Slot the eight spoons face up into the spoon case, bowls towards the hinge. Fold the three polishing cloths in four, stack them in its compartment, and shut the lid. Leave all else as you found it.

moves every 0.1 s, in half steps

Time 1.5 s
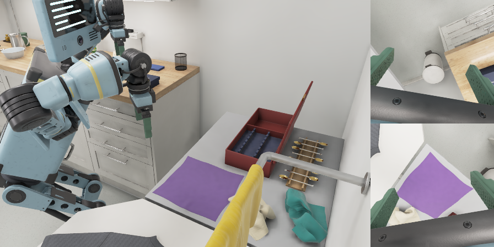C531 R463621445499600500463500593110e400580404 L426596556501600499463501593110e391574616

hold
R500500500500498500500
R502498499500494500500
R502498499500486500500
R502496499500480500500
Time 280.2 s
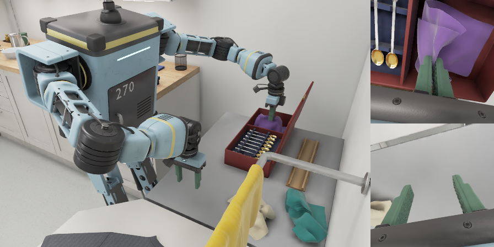C531 R498670433500600500414500551061e451591377 L597665533500600500552500585004e541596584

L518514513e504498494
L515516517500502500500
L513516522
L511518521500502500500
L513518521
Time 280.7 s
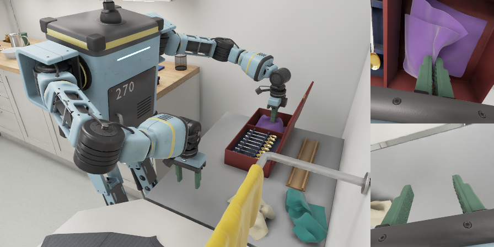C531 R498670433500600500414500551061e451591377 L601670538500600500553500585004e541597584

L512518519500502500500
L511518517
L509518513
L506520513
L507520514
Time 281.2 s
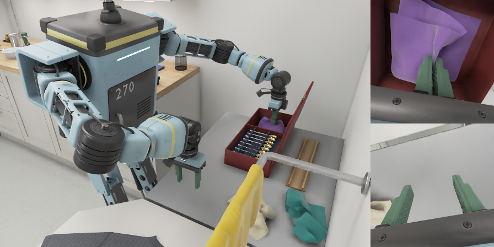C531 R498670433500600500414500551061e451591377 L603675542500600500554500584004e541599583

L509520513
L508520512
L507520510
L507518510
L504516509
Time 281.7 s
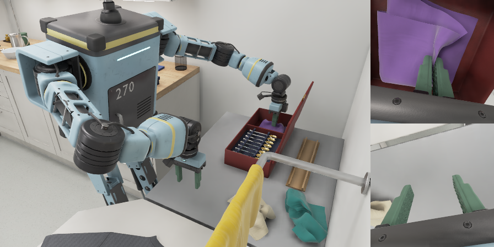C531 R498670433500600500414500551061e451591377 L605681545500600500554500584004e541601581

L503516505
L502516504
L502512504
L502508504
L501504502
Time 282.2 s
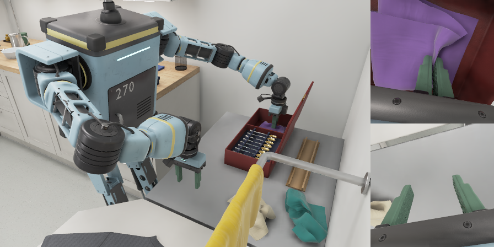C531 R498670433500600500414500551061e451591377 L606684546500600500554500584004e541603579

L500502500
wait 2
L500502500
L501504502
L501506502
L500506500
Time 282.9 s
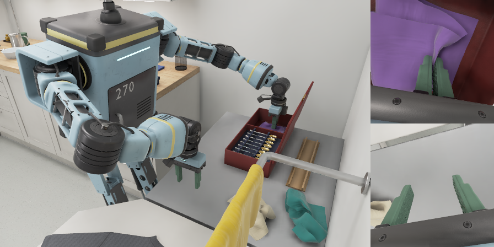C531 R498670433500600500414500551061e451591377 L606685547500600500554500584004e541604579

L500508500
L501508502
L501506502
L501504502500502500510
L501502502500502500503
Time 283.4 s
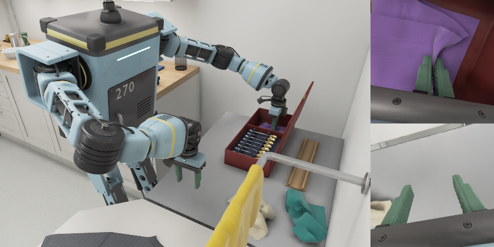C531 R498670433500600500414500551061e451591377 L606686547500600500554500584011e541604578

L502500504
L505500506500500500507
L506500508500498500515
L504500507
L504500507500500500508
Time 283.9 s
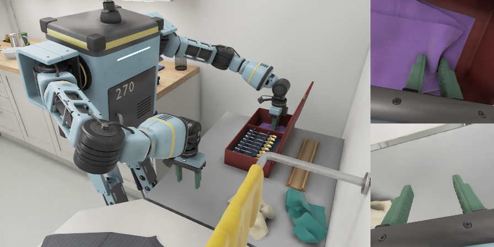C531 R498670433500600500414500551061e451591377 L607686548500600500554500584020e541605578

L504500509
L505500506500500500508
L505500506
L505500506500500500503
L503500505
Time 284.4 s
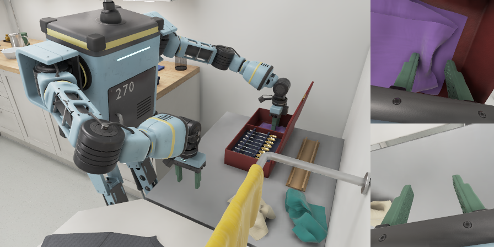C531 R498670433500600500414500551061e451591377 L608687551500600500554500584040e541605577

L502500504
hold
hold
hold
L500496500
L500490500
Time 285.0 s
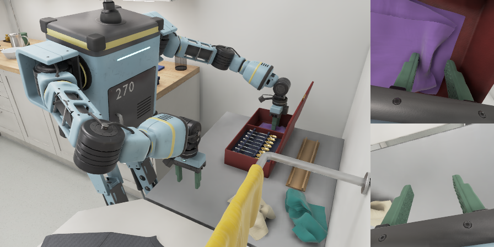C531 R498670433500600500414500551061e451591377 L609687551500600500554500584040e541605577

L501480502
L500474500
L500470500
L496468497500500500504
L492468497
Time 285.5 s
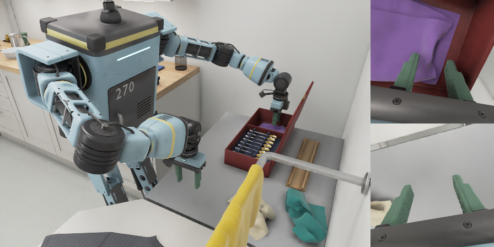C531 R498670433500600500414500551061e451591377 L608679551500600500554500584043e541601581

L486470494500500500505e497478521
L482470491e496478524
L479468488500500500506
L477472489
L479468488500500500505
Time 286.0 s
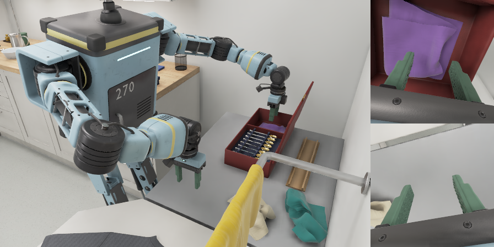C531 R498670433500600500414500551061e451591377 L604672549500600500554500584054e540596587

L479472488
L479474490
L485482492
L491488496
L495494498
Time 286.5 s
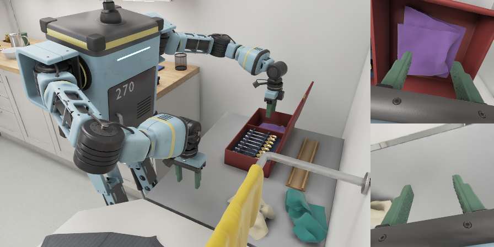C531 R498670433500600500414500551061e451591377 L599665546501600500554500584059e538594591

hold
hold
L502502499500504500500
L501502497500510500500
L500502496500516500500
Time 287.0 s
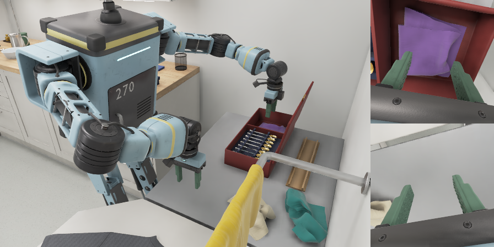C531 R498670433500600500414500551061e451591377 L599664546500600500558500581059e538594591

L499502494500522500500
L500504491500528500500
L500506491500532500500
L500506491500532500500
L500504491500534500503
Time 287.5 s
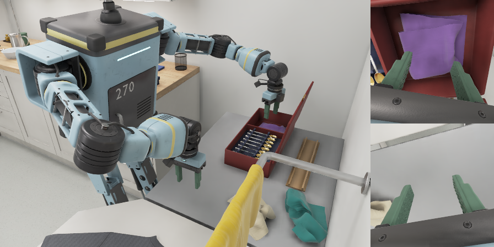C531 R498670433500600500414500551061e451591377 L599666543501600500579500562059e539595590

L502504490500534500500
L501504488499532503500
L499506489499534503500
L500504491500534500500e504496494
L500504491499532498500e504494496
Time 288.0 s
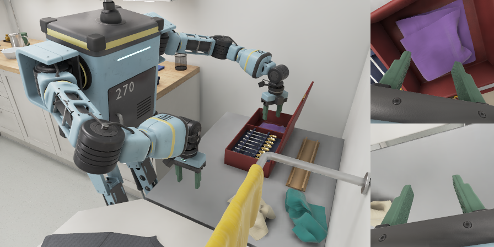C531 R499670433500600500414500551061e451591377 L599667541499600500593500536062e540595587

L501504488499534498500
L500506491500534500500
L502504490500532500500
L502504490500532500500
L500506491500534500500
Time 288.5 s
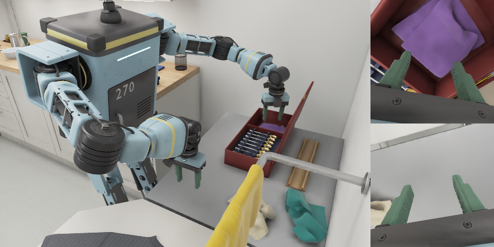C531 R498670433500600500414500551061e451591377 L599668538500600500600500504062e541595585

L500506491500534500500
L499504489500534500500
L499504489500532500500
L500504491500532500500
L500506491500534500500
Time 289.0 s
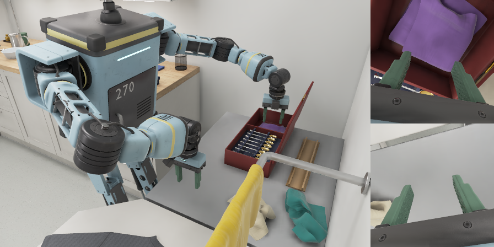C531 R498670433500600500414500551061e451591377 L599670535500600500595500469062e542596583

L500506491500532500500
L500510491500526500500
L500516491500522500500
L500524491500516500500
L499530494500510500500
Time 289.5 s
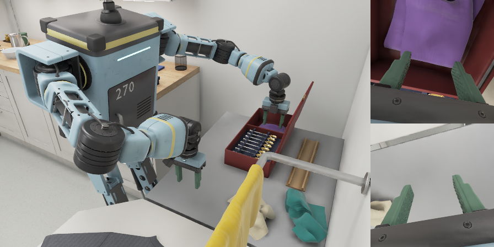C531 R498670433500600500414500551061e451591377 L599673533500600500587500450062e542598580

L499532494
L500532496
L498528496e502506490
L499524498
L499520498
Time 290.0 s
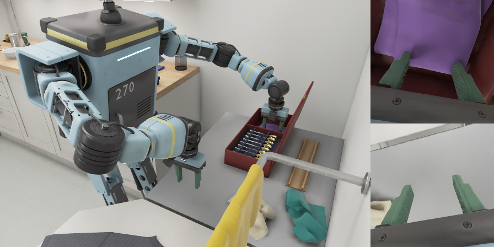C531 R498670433500600500414500551061e451591377 L599682532500600500586500449062e543601577

L499518498
L499516498
L499516498
L500514500
L500512500
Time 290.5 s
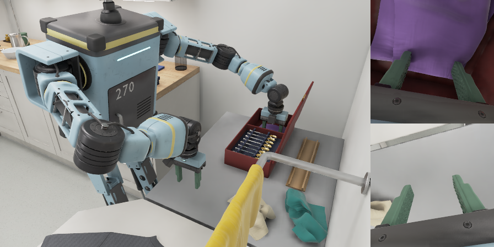C531 R498670433500600500414500551061e451591376 L599686531500600500586500449062e542603576

L500510500
hold
L500504500
hold
L500504500500500500500
L500502500
L499498503
L501490502
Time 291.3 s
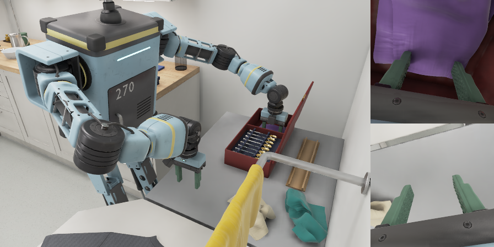C531 R498670433500600500414500551061e451591377 L598686531500600500586500449062e542604576

L500478500
L500468500
L500458500
L498454501
L498450501
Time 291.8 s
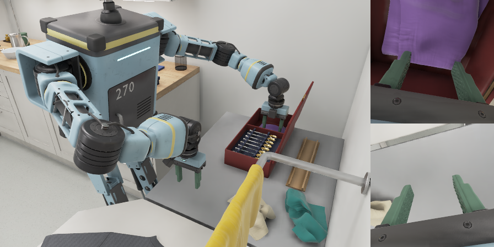C531 R498670433500600500414500551061e451591376 L598677531500600500586500449062e542600579

L501452502
L500458500
L500464500
L500474500
L500484500
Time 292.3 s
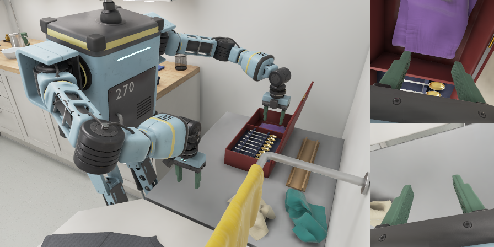C531 R498670433500600500414500551061e451591376 L598666532500600500586500449062e542596582

hold
hold
hold
R504498498 L494498492
R510496493500500500497 L487496482e504492498
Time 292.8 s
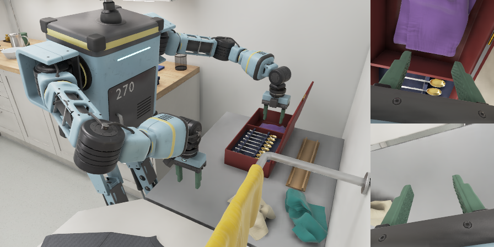C531 R499670432500600500414500551061e451591376 L598665531500600500586500449062e542595582

R516494487 L477492467
R522492482500500500496 L469488455
R530486476 L459482440
R533486472500500500497 L453482432
R535486471e509484504 L453484428500502500500
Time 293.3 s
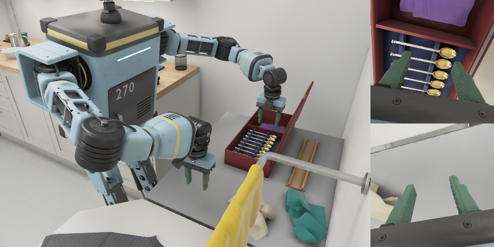C531 R507667426500600500414500551052e452589377 L587661515500600500586500449062e544595579

R536486473500500500497 L454488427500504500497
R538484472 L457490423500506500500
R538486472500500500497 L461494421501506502495
R537484471 L463496416501508502500e512502438
R535486471498500501497 L467498416500512500496e510500435
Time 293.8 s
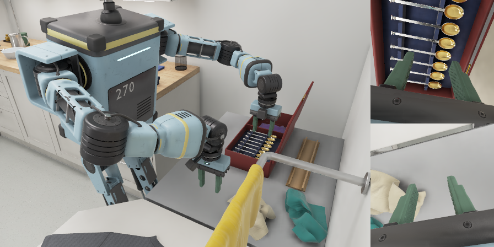C531 R516663419500600500414500551046e454586378 L577659495500600501583500444054e547596565

R538484472 L467500416500512500500e507504434
R536486473 L466502419500510500495e504508431
R530488476 L467500416498512501500e500506428
R526488480 L469498415497512499496
R518492487 L467500416500512500500
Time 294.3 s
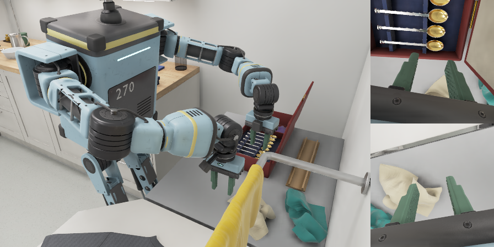C531 R525659413500600500414500551043e458585381 L568659472500600500576500435041e548597546

R512496492500500500497 L467500420500512500495
R506498495 L471500429499510498500
L478500442499508498500
L484500459
L489500474500502500500
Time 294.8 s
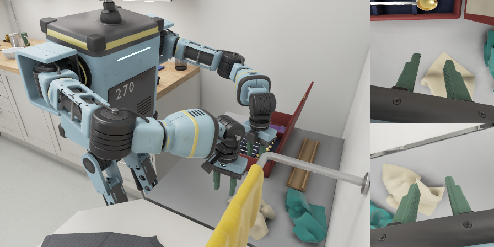C531 R527659411500600500414500551040e458585381 L560659453500600500570500429036e545598529

L495500489500502500500
hold
L500500500
hold
R500500500502500499500
R496498500504500498500 L502506495500504500500
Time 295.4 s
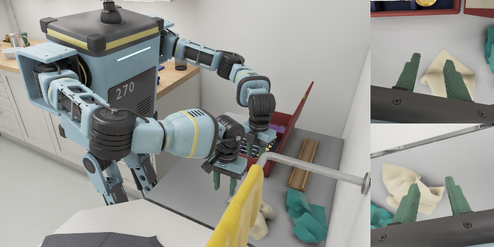C531 R526659411500600501414500551040e458585381 L560659452500600500569500428036e544598527

R491496500506500495503 L503512487500510500500
R487494500513500491500 L502522477500516500500
R482492500519500488505 L502530468500522500500
R476490501522500487500 L502534463500528500500
R471488501526500485500 L504534462500528500500
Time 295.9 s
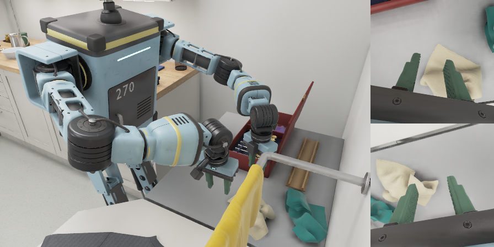C531 R521656412510598516414500551045e448586374 L561667445500600500554500416036e540601519

R471486501530500483500 L504536462500528500500
R470486499530500483505 L504538462497528499500
R469484500530500483500e430510472 L504538467499524498500
R470484502528498484500 L504538476500518500500
R471482501528498484500 L502536486500512500500
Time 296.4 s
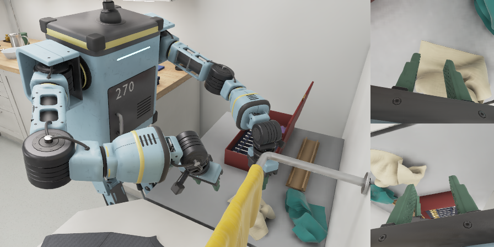C531 R513652412525587542414500551050e429590365 L562677436499600500534500406036e530603504

R469486500530500483505 L499540494
R470482499529500481500 L501538497
R470482499530500483500 L502534499
R470482499528500484500 L499528498
R470482499528500484505 L499524498
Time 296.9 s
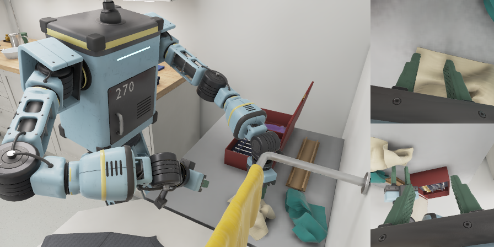C531 R506647412537570562414500551055e411596362 L562686436500600501533501406036e523607497

R472484498524500486500 L502516499e495504494
R477486498521500487500 L500512500e500504500
R485490501515500490500 L503510501e492504497
R491492500510500493500 L502504499e490500494
Le491500496
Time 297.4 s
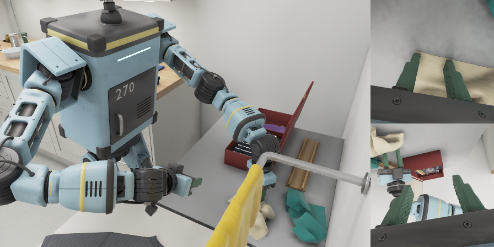C531 R500644411544553572414501552060e401599362 L562689436500600500533500406036e521608495

Le494500496
R500500500 L500504500500500500500e495500498
Le497500499
Le498500501
L500502500500500500492e498500501
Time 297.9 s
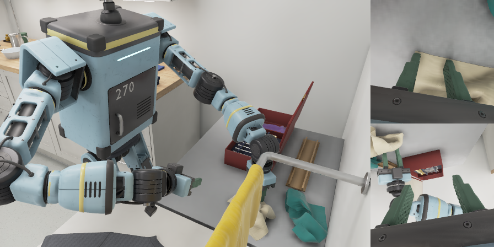C531 R500644411544553573414500552060e401599362 L562690436500600500533500406036e520608494

Le498500501
hold
L499502503
L499502503500500500494
hold
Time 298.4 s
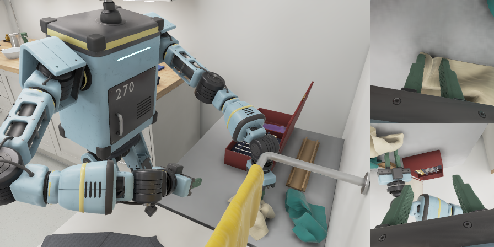C531 R500644411544553573414500552060e401599362 L562690436500600500533500406022e521608496

hold
hold
L500502500500500500493
hold
hold
hold
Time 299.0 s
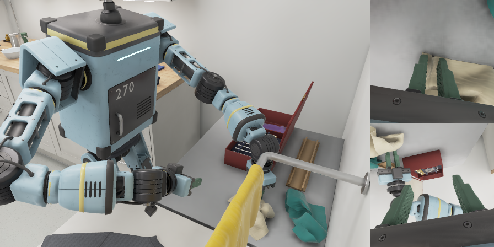C531 R500644411544553573414500552060e401599362 L562690436500600500533500406016e521608496

L500502500501500502494
hold
L498502501
hold
hold
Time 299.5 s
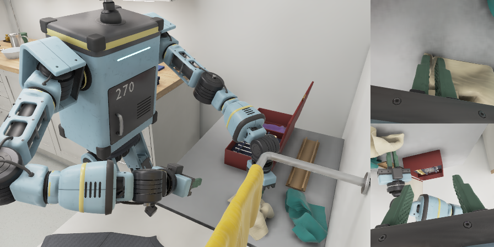C531 R500644411544553573414500552060e401599362 L562690436500600500533500406009e520608494

hold
L500502500500500500497
hold
hold
hold
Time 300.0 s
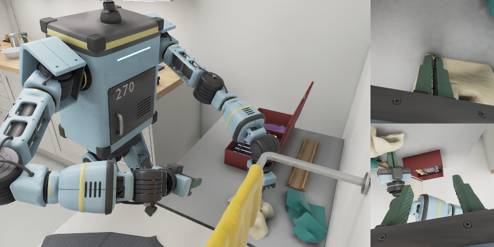C531 R500644411544553573414500552060e401599362 L562690436500600500533500406004e520608494

L498502501500500500495
hold
hold
hold
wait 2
L498498501
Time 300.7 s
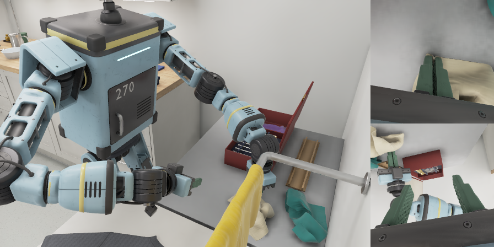C531 R500644411544553573414500552060e401599362 L562690436500600500533500406002e520608495

L498490501
L496480500
L494470501
L491462500
L489456501
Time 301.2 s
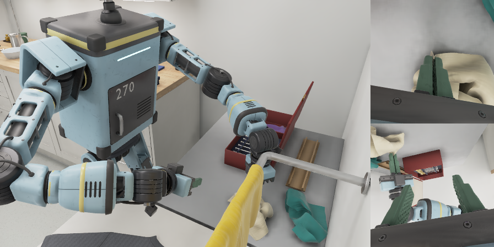C531 R500644411544553573414500552060e401599362 L560683436500600500533499406002e528607502

L487456500
L488454499
L487450500501496502500
L484448504501494502500
L480444505500490500500e523470520
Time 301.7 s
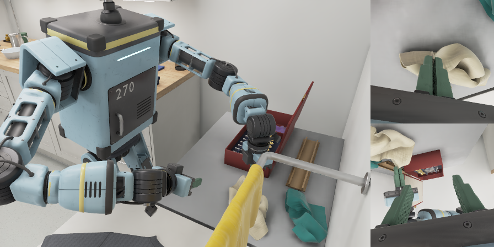C531 R500644411544553573414500552060e401599362 L557669436500600500535500406002e534602508

L479440508502486499500
L478434509503482501500
L473436509501480502500
L474434511500480500500
L476430510500482500500
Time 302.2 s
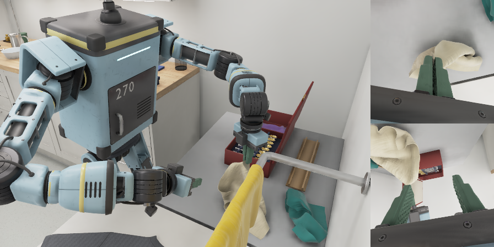C531 R500644411544553573414500552060e401599363 L549650438501600500552499414002e540594514

L476432510501482502500
L474432511501480502500
L476436514500480500500e512468514
L476436519500482500500
L476436523501484502500
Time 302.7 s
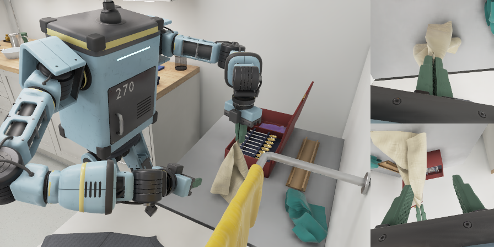C531 R500644411544553573414500552060e401599363 L543633442501600499565499424002e543586518

L478438527501484502500
L478438527500484500500
L478438527500484500500e510458520
L476436528503484501500e510444520
L477436529503482501500e506438521
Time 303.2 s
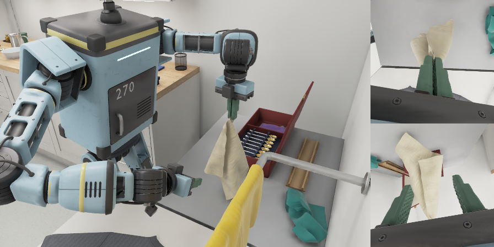C531 R500644411544553573414500552060e401599362 L537615449500600500576500435002e546575524

L477438529500482500500e503440523
L478438527500484500500e500448522
L480448523501486502500e499454516
L486456521501488502500e497456517
L489466514500492500500e497466513
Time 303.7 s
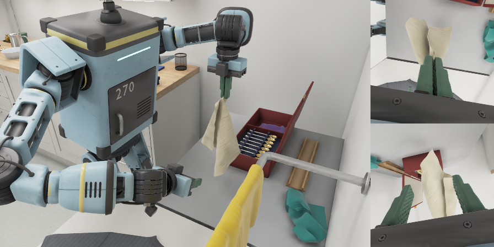C531 R500644411544553573414500552060e401599363 L530598457500600500585500447002e546561530

L493478508500496500500
L496494504
L498496501500498500500
hold
hold
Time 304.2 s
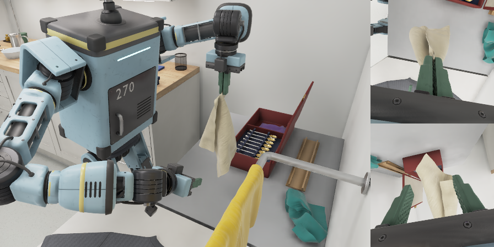C531 R500644411544553572414500552060e401599362 L530597458500600500586500449002e546559531

hold
L502500499
hold
L500500500
hold
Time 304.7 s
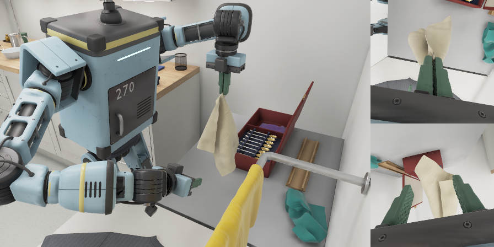C531 R500644411544553573414500552060e401599362 L530597458500600500586500449002e546559531

hold
hold
hold
hold
hold
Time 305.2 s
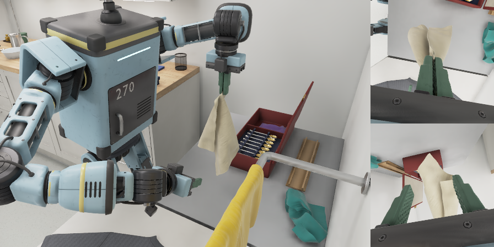C531 R500644411544553573414500552060e401599362 L530597458500600500586500449002e546559531

hold
hold
hold
hold
hold
